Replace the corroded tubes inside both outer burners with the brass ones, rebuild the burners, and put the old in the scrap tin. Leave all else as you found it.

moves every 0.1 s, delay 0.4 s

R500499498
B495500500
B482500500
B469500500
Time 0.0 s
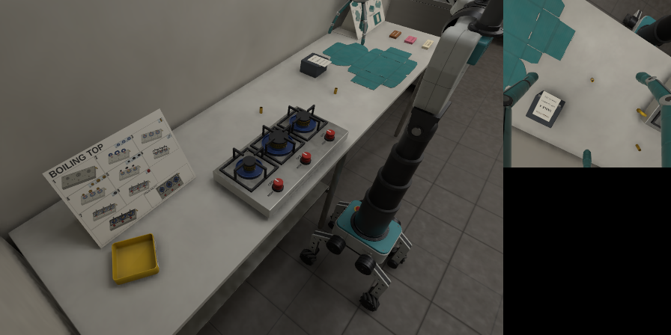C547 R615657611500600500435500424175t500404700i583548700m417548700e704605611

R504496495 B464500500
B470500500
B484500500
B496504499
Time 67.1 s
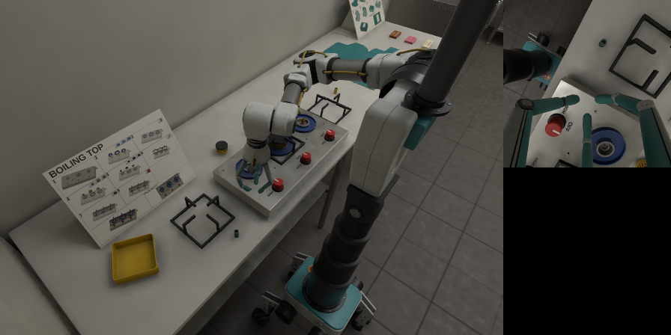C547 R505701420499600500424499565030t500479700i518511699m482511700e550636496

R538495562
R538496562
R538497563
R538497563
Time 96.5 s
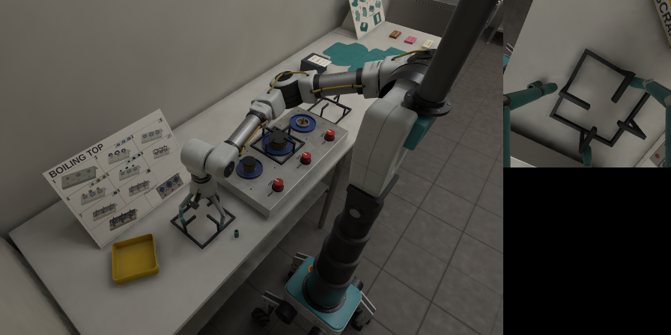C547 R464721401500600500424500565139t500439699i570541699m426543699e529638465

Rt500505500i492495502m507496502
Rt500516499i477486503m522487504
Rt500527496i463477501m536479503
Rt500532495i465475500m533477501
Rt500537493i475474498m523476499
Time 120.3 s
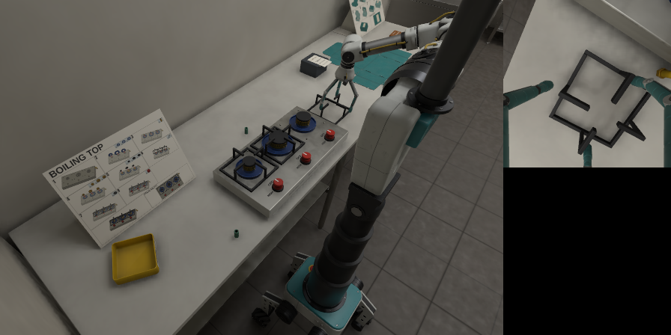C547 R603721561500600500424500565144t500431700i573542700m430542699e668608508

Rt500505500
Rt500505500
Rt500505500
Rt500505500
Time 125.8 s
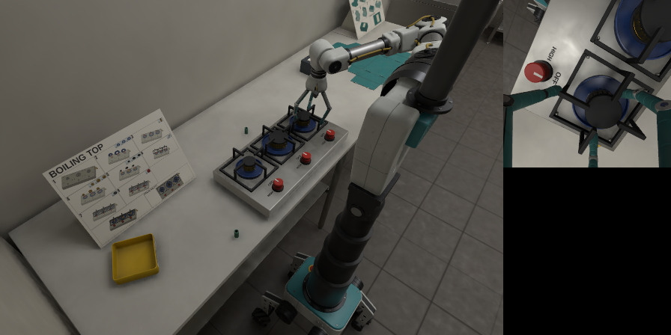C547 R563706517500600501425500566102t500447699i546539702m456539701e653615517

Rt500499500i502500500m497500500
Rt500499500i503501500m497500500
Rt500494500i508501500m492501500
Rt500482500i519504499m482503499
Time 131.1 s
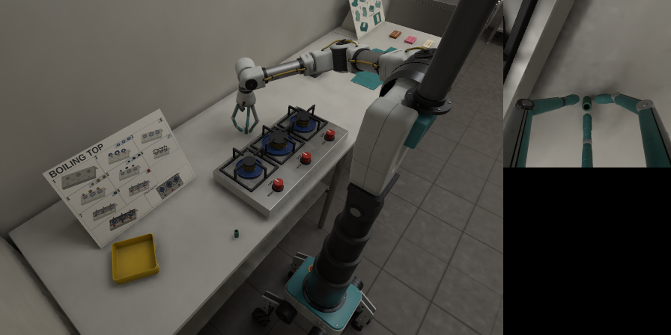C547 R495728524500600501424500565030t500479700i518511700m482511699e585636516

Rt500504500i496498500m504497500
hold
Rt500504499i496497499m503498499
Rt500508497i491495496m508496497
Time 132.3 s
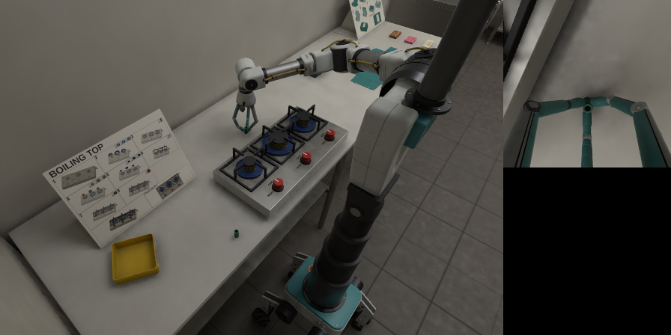C547 R495728524500600501424500565011t500489699i510506699m489506699e585636516

R500488499
R500476499t500507498i490494496m508495497
R500460498t500506498i491495497m508496497
R501448498t500505498i492495497m507497498
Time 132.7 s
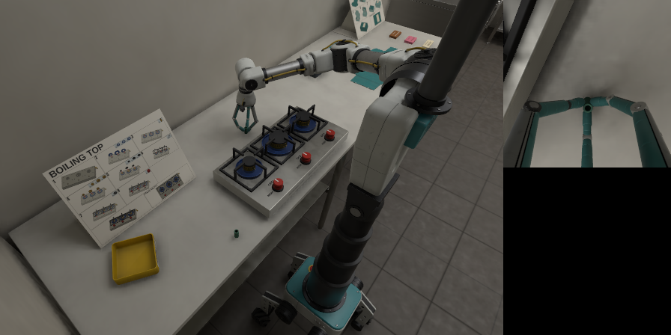C547 R495728524500600501424500565011t500489699i510506699m489506699e585636516

R501445498m506497498e504475509
R501450498
R500465499m507496497
Rt500506498i491495496m509495496
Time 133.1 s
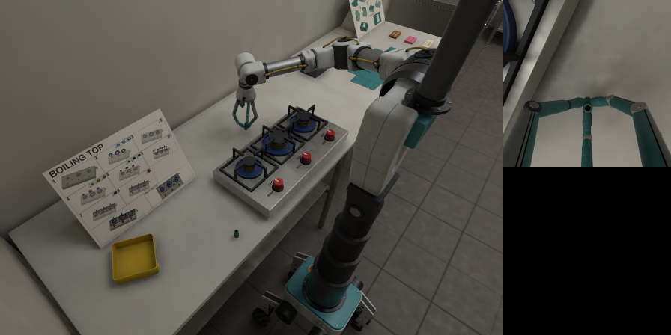C547 R495723524500600501424499565011t500489699i510506699m489506699e585634517

Ri490494496
Rt500507498i489494496m510495497
Rt500508497i488493495m511494496
R500498498
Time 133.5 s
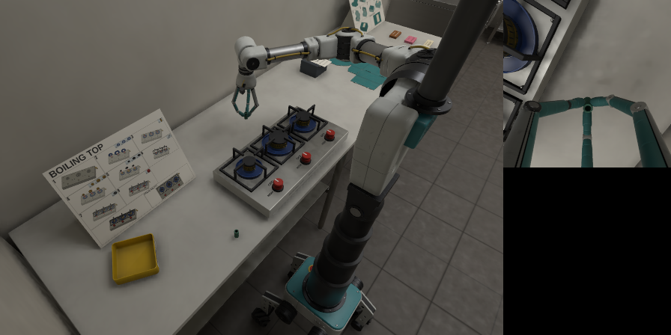C547 R495706524500600501424499565011t500489699i510506699m489507699e587627520

hold
Ri487493495m512494495 B499505504
Rt500509497m513493495 B496514511
Ri486493495 B492524519
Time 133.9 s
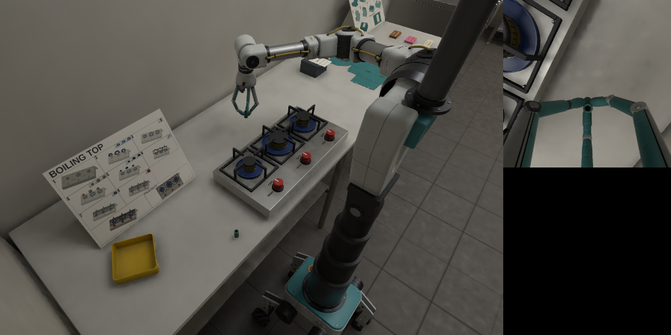C547 R495706524500600501424500565011t500489699i510506699m489506699e587626520

B489534527
B487542534
B484549540
B482555545
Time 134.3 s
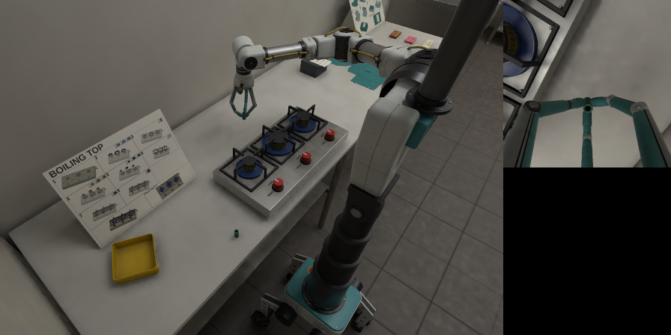C547 R491706520500600500423500564010t500490699i510506699m489506699e583626518

B480559550
B478562553
B477564554
Rt500508498i487493495m512494496 B477565554
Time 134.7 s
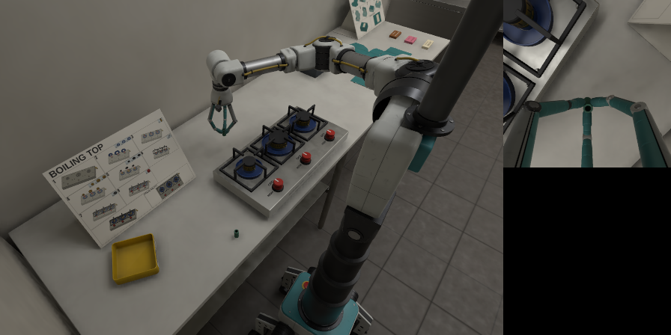C547 R469706490500600500417500555010t500490699i510507699m489506699e563626500

B478564553
B479562551
Rt500507498i489493496m511495496 B480558548
Rt500506498i490494496m510496496 B482552544
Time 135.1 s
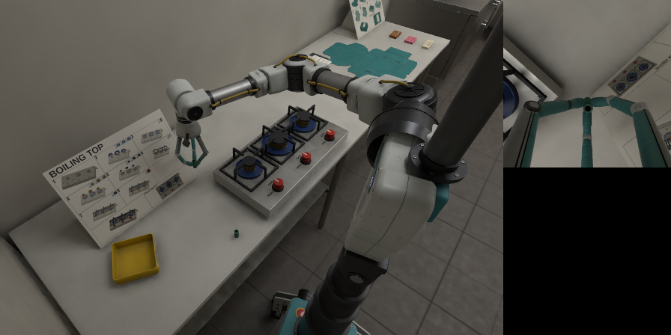C547 R448706449500600501410500543010t500490699i510507699m489506699e537626469

Rt500505498i491495496m508497497 B485545538
Rt500504499i492496497 B488537531
Rm507497498 B491529524
Rt500505499i490495497m509495497 B494519516
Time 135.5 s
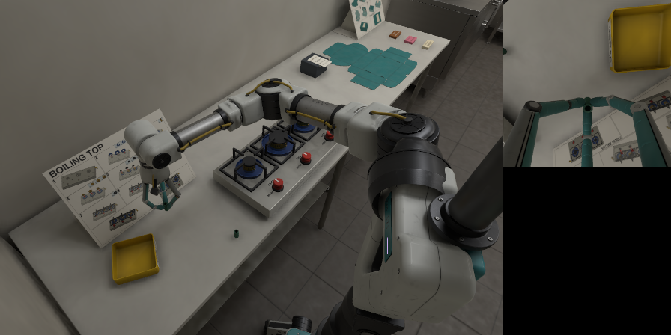C547 R429706396500600501404500527011t500490699i510506699m489507699e517626435

Rt500505498i491496497m508496497 B497510508
Rm507496497
Rt500504499i493497498m506497498
Rt500504499i492496497m507497498
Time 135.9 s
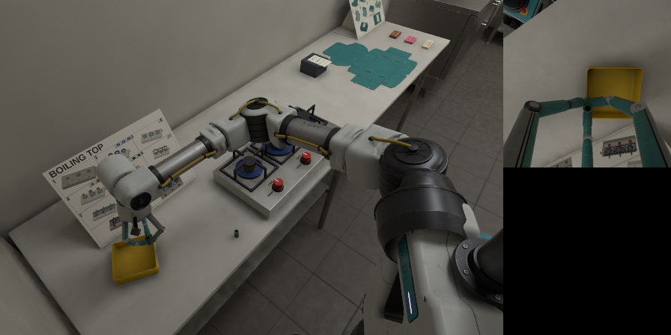C547 R424705368500600501402500519011t500489699i510506699m489507699e506626413

Rt500505498i491495496m509496497
Rm508497497
Rt500504498i492496497
Rt500505499i491495497m510495497
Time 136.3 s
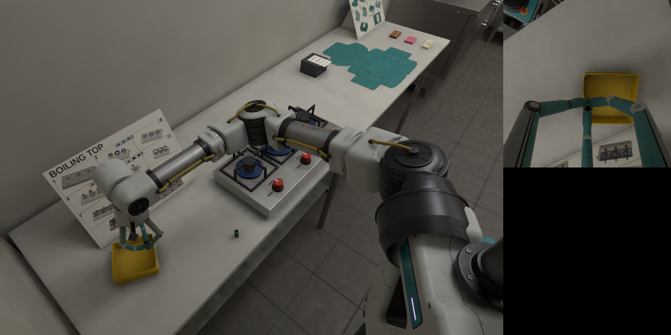C547 R423706367500600501402500518011t500489699i510507699m489507699e505626410

Rt500508497i487494495m513493495
Ri486493495
Ri487494495m512494495
Ri487493495
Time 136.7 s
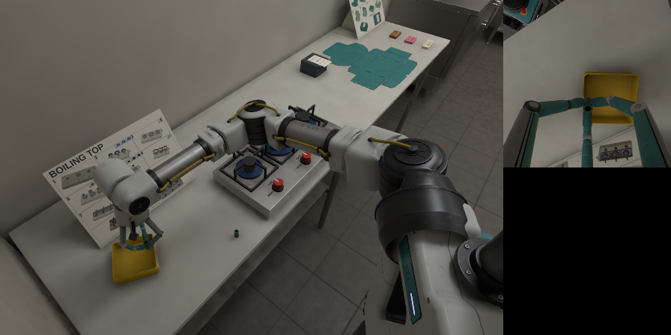C547 R423706366500600500402500518011t500489699i510507699m489507699e505626409

Ri486493495m513493495
hold
R499498499500501500500
R493495501500504500500
R485494503500508500500
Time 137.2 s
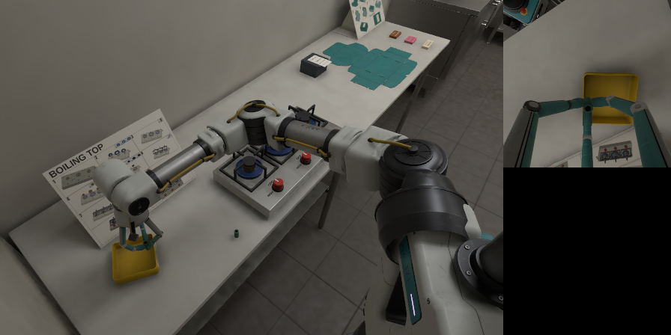C547 R423706366500600501402500518010t500490698i510507699m489507699e505626409

R477498506500514500500
R472504507500520500500
R470509507500523500500
R470512507500525501500
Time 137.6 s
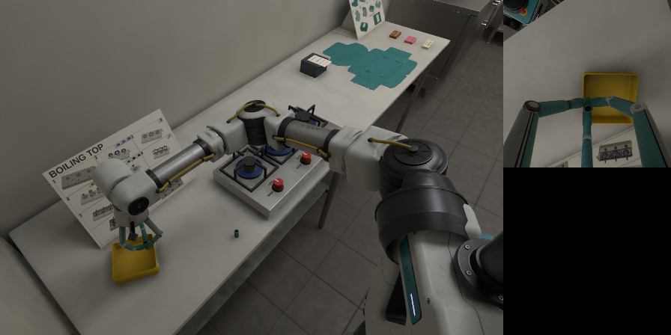C547 R423705366500600500402500519010t500490698i510507699m489506699e504626409

R471515507500525501500
R474518506500524501500
R479521505500520501500i486492494m514494495
R485521503501515501500
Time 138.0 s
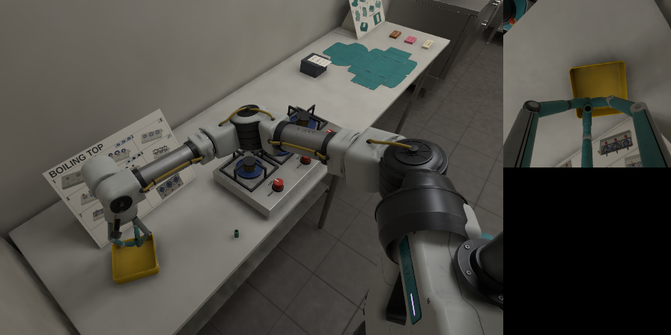C547 R414706369500600500407500537010t500490698i510507699m489506699e500627403

R492515502501509501500
R497508500
hold
hold
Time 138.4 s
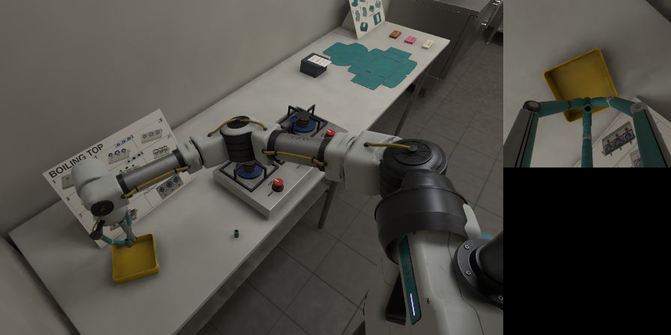C547 R406711371500600499418501558010t500490698i510507699m489506699e495629395

hold
hold
hold
hold
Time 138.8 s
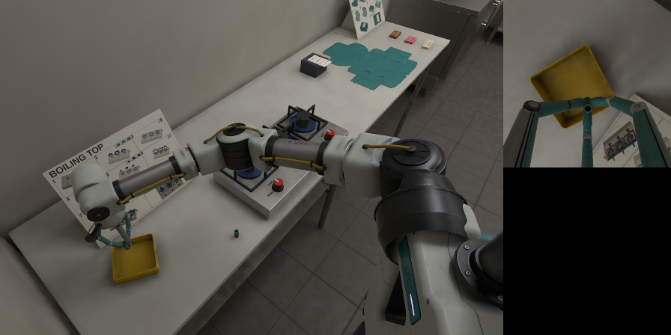C547 R403716372500600500425500566010t500490698i510506699m489507699e493631392

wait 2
R502505496
R502512493t499507498i485494494m514493494
R502520491500500499500e496507488
R501523492e495508486
R501523494
R501519496500501500500
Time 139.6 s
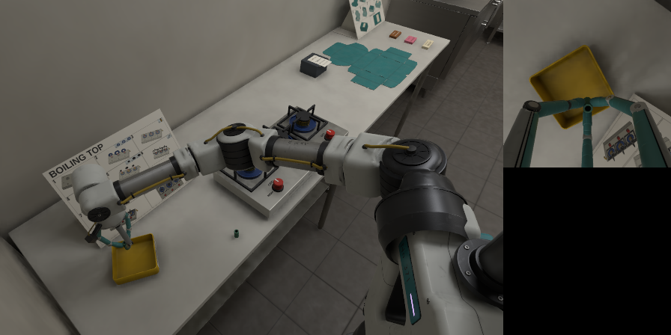C547 R403716372500600500425500566010t500490698i510506699m489507699e493631392

R501512498
R501506499t500506499i489495496m510495496
Rt500502500i496498499m504498499
Rt500499500i501500500m500501500
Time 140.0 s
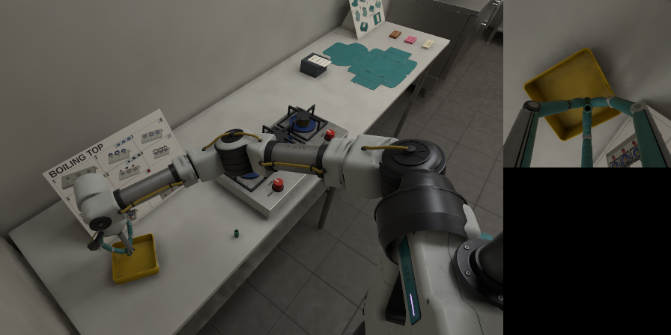C547 R403723370501600500425500566010t500489699i510506699m489506698e492634388

Rt500499499i501501500m499501500
Rt500498500i501501500m499501500
Rt500498500i502501500m498501500
Rt500494500i505503500m495503500
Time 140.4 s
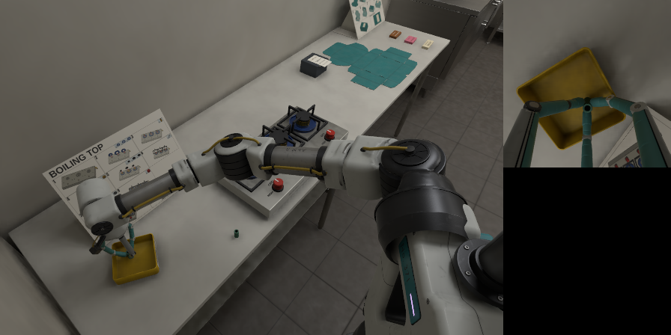C547 R403727369500600500425500566011t500489699i510507699m489506699e492635387

Rt500494500
Ri504502500
Rt500498500
hold
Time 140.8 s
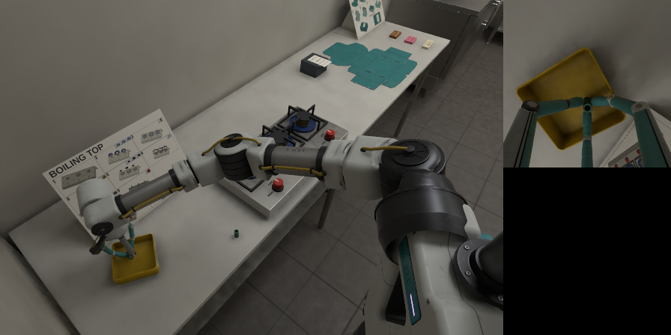C547 R403727369500600500425500566016t500486699i512508699m487508699e492636387

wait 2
R501486499
R504473499t500498501i501500500m499500501
R515462502
R531461506t500499500
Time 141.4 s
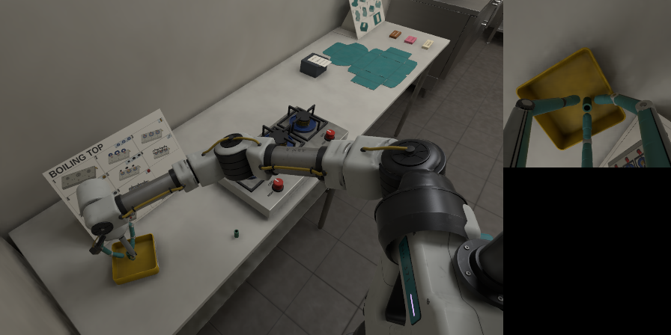C547 R403727369500600500425500566027t500480699i517510700m483510699e492636387

R548468511e534489554
R561478514
R568486515
R572492515
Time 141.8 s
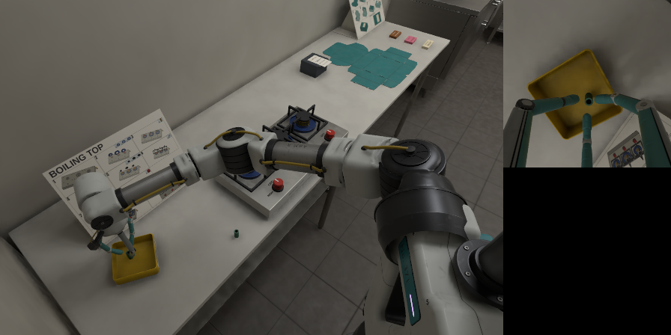C547 R405720370500600500425500566030t500478700i518511700m482510700e493633391

R572495515
R573497516e555494544
R572499515
R572499515
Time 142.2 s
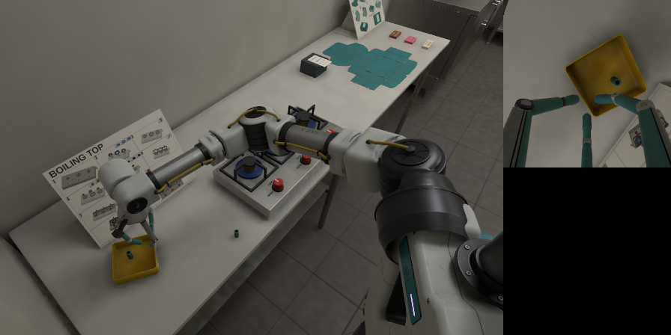C547 R423713374499600500425499566029t500479699i518511700m481510700e506631408

R573501515
R572501515
R572502516
R571503516500499499500
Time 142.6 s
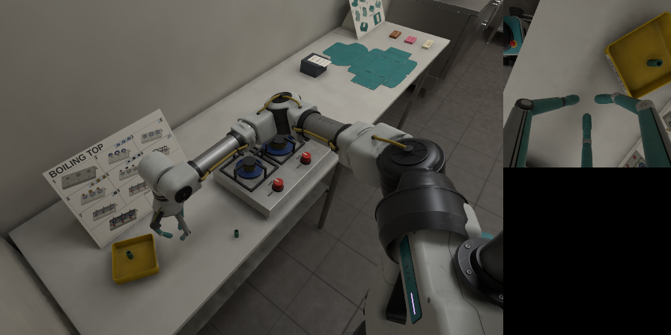C547 R446712380499600500425499566029t500479699i518511700m481510700e523630423

R569505515
R565508513
R549515509
R531520505
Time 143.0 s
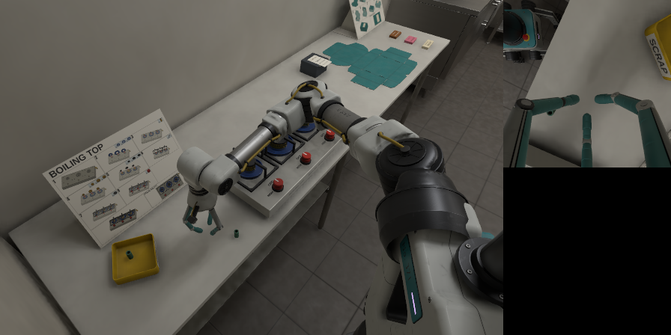C547 R468713385500600500425499566029t500479699i518511700m481510700e542627433

R514517502
R505510500
hold
hold
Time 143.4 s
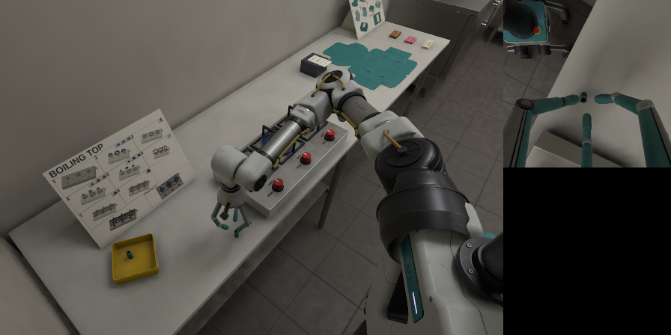C547 R487716389500600500425500566029t500479699i518511700m481510700e560622438

hold
R501499499
hold
hold
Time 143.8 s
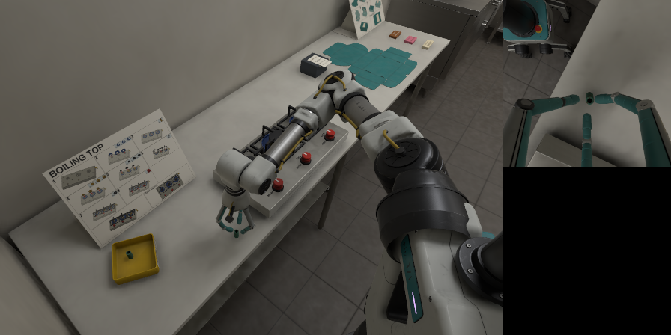C547 R489720390500600500425500566029t500479699i518511700m481510700e562622438

R498506500
R496514501
R496521501e496505499
R498522500500500501500e497504499
R499516499
hold
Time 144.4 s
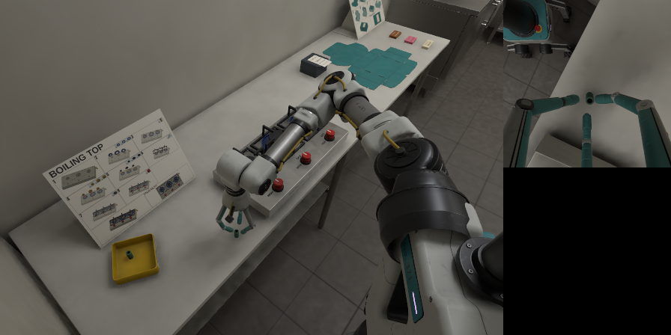C547 R489721390500600500425500566029t500479699i518511700m481510700e562622438

hold
Rt500502500i497498500m503498500
Rt500504500i496497500m505497500
Rt500504500i496497500m505497500
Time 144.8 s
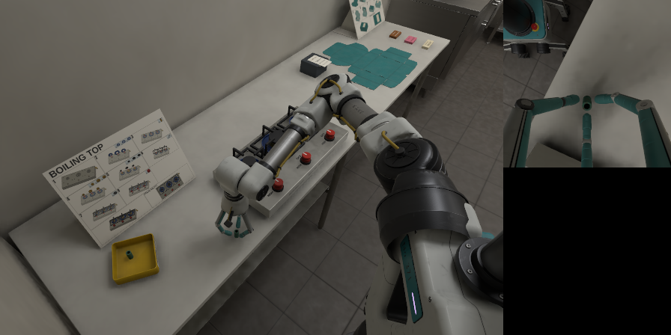C547 R488728390500600500425500566029t500479699i518511700m481510700e560624438

Rt500504500i495498500m505497500
Rt500504500i496498500m504498500
Rt500504500
Rt500502500i497498499m504498499
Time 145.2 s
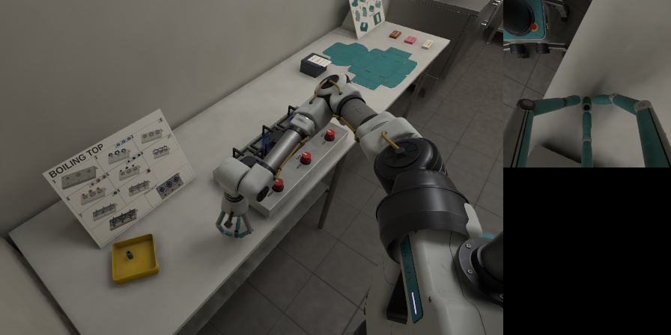C547 R488728390500600500425500566022t500482699i515508700m485508700e560625438

Rt500505498i492495497m509495496
Rt500509496i487492494m514492494
hold
Rt500509497i487493495
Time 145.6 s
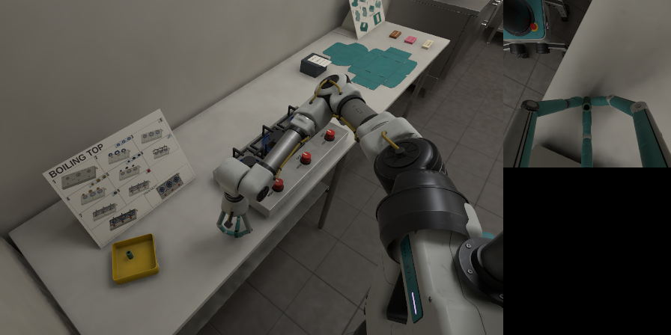C547 R488728390500600500425500566014t500486699i511507700m489506700e560625438

Ri487494495
hold
hold
R499489498
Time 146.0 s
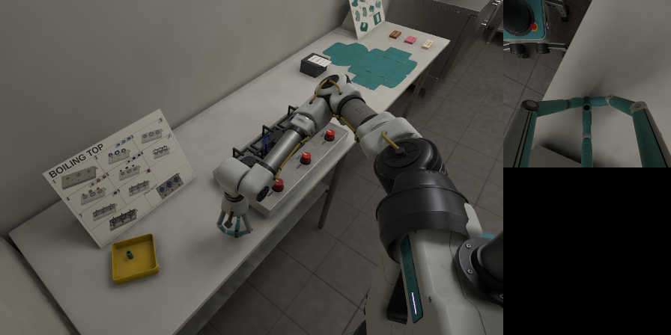C547 R488728390500600500425500566011t500487698i510505699m490505699e560625438

R495480497
R481472492
R466470486
R449472480
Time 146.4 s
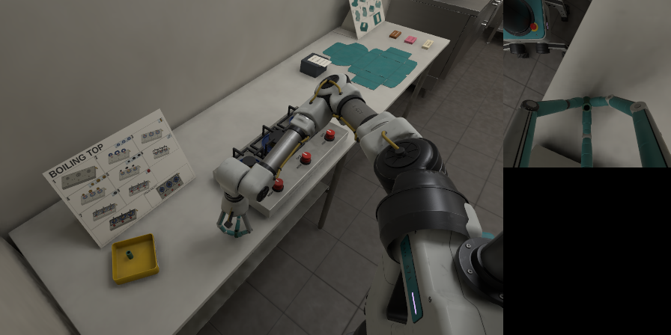C547 R488728390500600500425500566011t500487698i510506699m490505699e560625438

R440476477
R435480475
R434483474e441509476
R433485473
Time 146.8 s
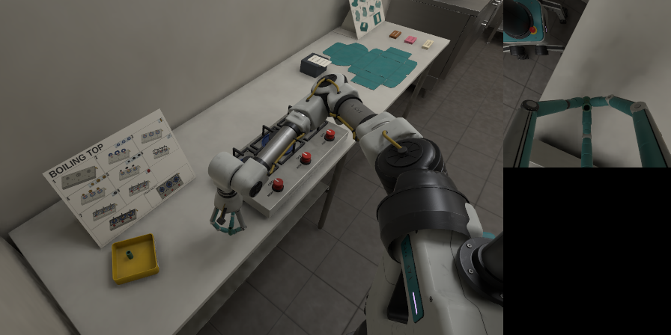C547 R483721389499600500425499566011t500487698i510506699m490505699e557624437

R432487473
R432488474
R432489474
R433490474
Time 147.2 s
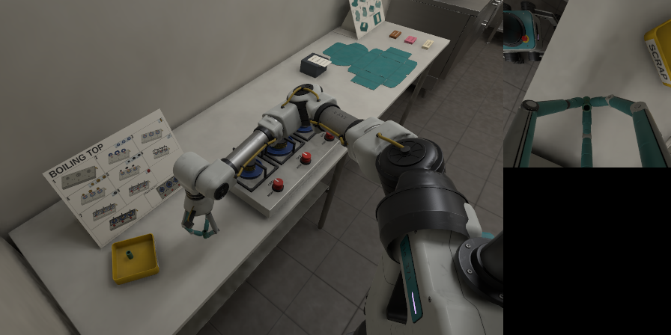C547 R461715381500600500425500566011t500487698i510506699m490505699e539628431

R432491474e446498455
R434495474
R439500476
R457511482
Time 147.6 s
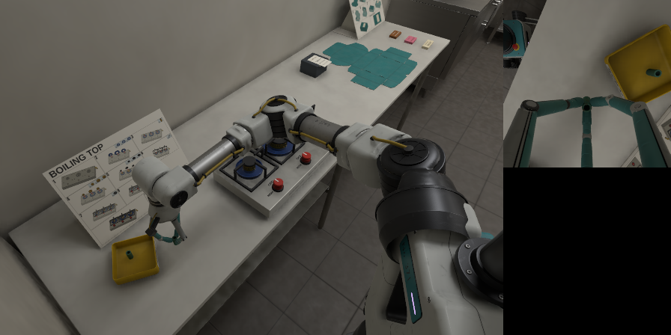C547 R439711373500600500425500566011t500487698i510506699m490505699e520631421

R476519490
R491518496
hold
hold
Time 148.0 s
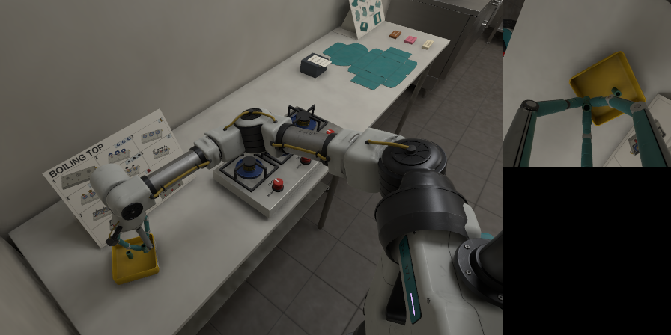C547 R418711366501600500425501566011t500487698i510506699m490505699e503630406

hold
Rt500508498m514493494
hold
R501500499
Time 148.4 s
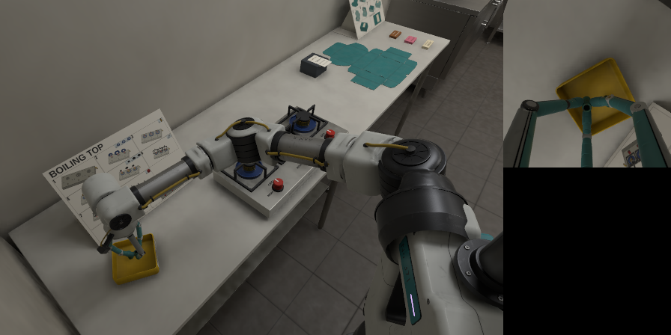C547 R414716364500600500425500566011t500487698i510506699m490505699e499633399

R502505499500501500500
R502512499
R502519499
R501523499
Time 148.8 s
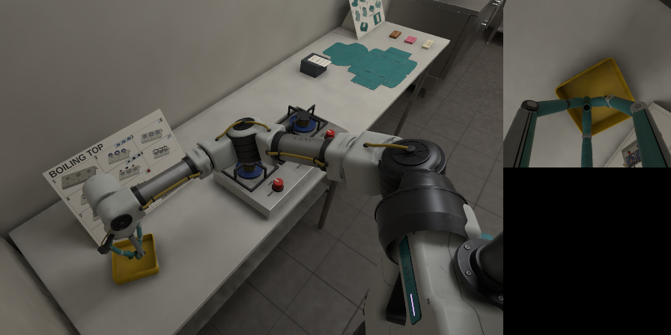C547 R414716364500600500425500566011t500487698i510506699m490505699e499633399

R501523499
R501519498
R501512499
Rt500506498i490495496m510495496
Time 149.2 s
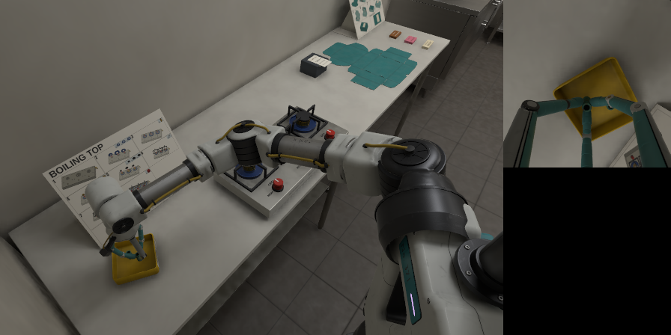C547 R414720364500600500425500566011t500487699i510506699m490505699e499634399

Rt500502499i497498499m503498499
Rt500499500i501500500m499500500
Rt500499500i501501500m499501500
Rt500498500i501501500m499501500
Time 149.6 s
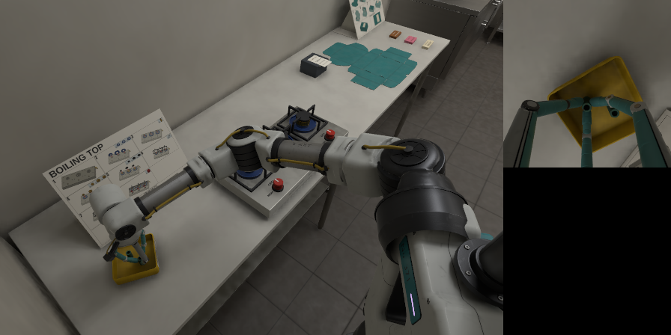C547 R414727364500600500425500566011t500487699i510506699m490505699e499638397

Rt500498500i502501500m498501500
Rt500495500i505503500m495503500
Ri505503500m495503500
Rt500497501m496503500
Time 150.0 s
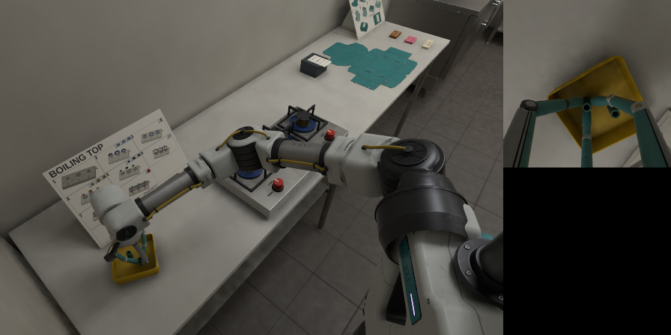C547 R414727364500600500425500566014t500486699i511506699m489506699e499638397

Ri502501500
hold
hold
R501488498e497492502
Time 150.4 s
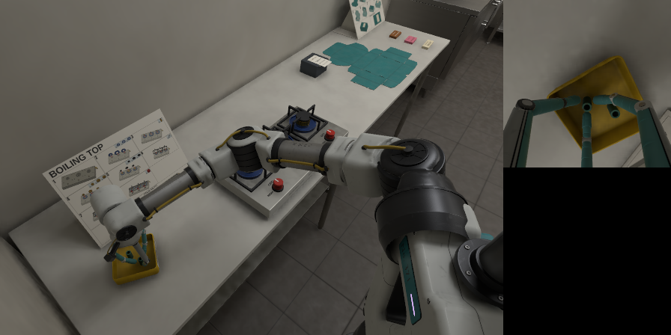C547 R414727364500600500425500566025t500481699i516509699m484509699e499638397

R501476498t500497500i502501500m498501500
R500460499t500492500i507504500m493504500
R501449499500500499500t500487500i512507500m488507500
R501442499t500487500i512507500m488507500
R501441499
R501447498
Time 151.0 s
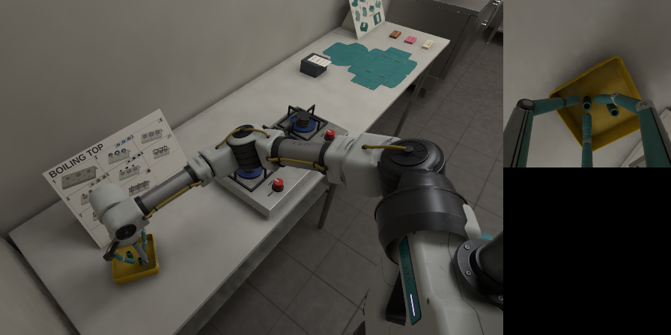C547 R414724364500600500425500567028t500479700i518510699m482510699e499636398

R501456498
R501471499e497485502
R501484499
hold
